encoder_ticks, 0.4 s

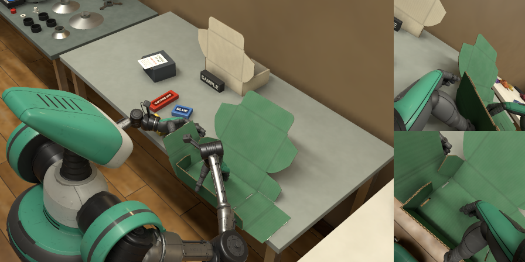R joints 64 22 -61 94 48 -87 48, 506 5 817, -34 4 -94, 92 23 -32, 96, tips 15 -9 123, 21 105 124, 4 107 125, -13 107 121, -28 103 103. L joints 24 32 -7 83 105 -51 7, 584 184 852, 2 -97 -22, -100 -2 1, 96, tips 14 14 122, 22 -103 125, 4 -106 125, -12 -107 122, -28 -104 102. Torso joints 204. Base. Camera -232 -795 2066, 48 56 -68, 76 -65 1
2779,2300,1355,3123,2597,1059,2595,96,15,-9,123,21,105,124,4,107,125,-13,107,121,-28,103,103,2318,2408,1968,2991,3247,1471,2124,96,14,14,122,22,-103,125,4,-106,125,-12,-107,122,-28,-104,102,204,0,0,2048

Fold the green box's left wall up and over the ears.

2777,2294,1355,3103,2610,1059,2585,95,15,-8,123,21,106,124,4,114,124,-13,107,122,-28,105,101,2462,2393,1890,2867,3186,1461,2232,96,16,11,123,21,-105,124,4,-107,125,-12,-107,121,-28,-104,102,204,0,0,2048
